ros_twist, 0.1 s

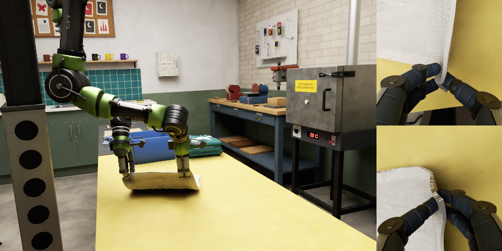R 348 -272 886, 13 8 -99, -56 -82 -14, 0, tips 0 -7 145, 12 5 147, -12 4 148. L 177 -151 887, 14 8 -99, -56 -82 -14, 0, tips 0 7 146, 12 -6 147, -12 -6 147. Base. Camera -110 -1109 1227, 49 86 -17, 86 -50 -4

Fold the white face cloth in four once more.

right_twist: {linear: {x: -0.010, y: -0.010, z: -0.003}, angular: {x: 0.00, y: 0.00, z: 0.00}}
right_gripper: {position: 0.000}
right_thumb: {thumb_x: 0.000, thumb_y: 0.000, thumb_z: 0.000}
right_index: {index_x: 0.000, index_y: 0.000, index_z: 0.000}
right_middle: {middle_x: 0.000, middle_y: 0.000, middle_z: 0.000}
left_twist: {linear: {x: -0.002, y: 0.002, z: -0.006}, angular: {x: 0.00, y: 0.00, z: 0.00}}
left_gripper: {position: 0.000}
left_thumb: {thumb_x: 0.000, thumb_y: 0.000, thumb_z: 0.000}
left_index: {index_x: 0.000, index_y: 0.000, index_z: 0.000}
left_middle: {middle_x: 0.000, middle_y: 0.000, middle_z: 0.000}
cmd_vel: {linear: {x: 0.000, y: 0.000}, angular: {z: 0.00}}
